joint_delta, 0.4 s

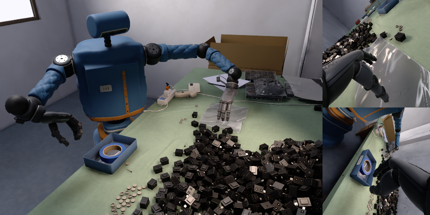R joints 79 32 -28 64 -84 101 74, 665 -248 900, 44 33 -84, -54 84 5, 28, tips 17 24 124, 25 68 125, 6 69 125, -15 69 121. L joints 58 88 -57 87 124 -55 -63, 498 522 765, 2 -2 -100, -69 73 -2, 96, tips 17 13 122, 29 -107 123, 6 -107 124, -18 -105 121. Torso joints 195. Camera 1553 -164 1420, -85 27 -44, 32 94 -5

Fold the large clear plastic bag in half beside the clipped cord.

R500500500499500500499501t500500500i500500500m500500500r500500500 L500499500499500500500476t500478505i499512504m500510501r500507500
